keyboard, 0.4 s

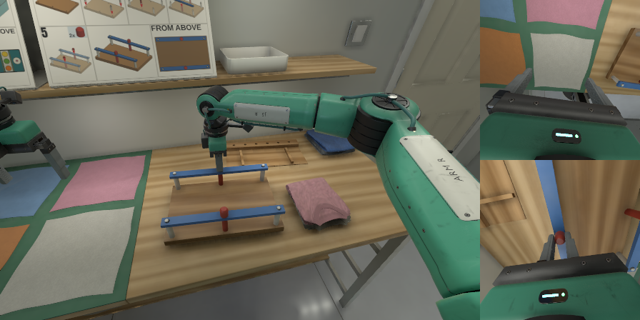R -65 416 509, 0 100 1, 12 1 -99, 21. L -454 305 336, 0 100 0, 99 0 12, 110. Base. Head -7 38. Camera 526, 0 61 79, 100 0 0

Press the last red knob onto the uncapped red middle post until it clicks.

R> d1 f9 x21
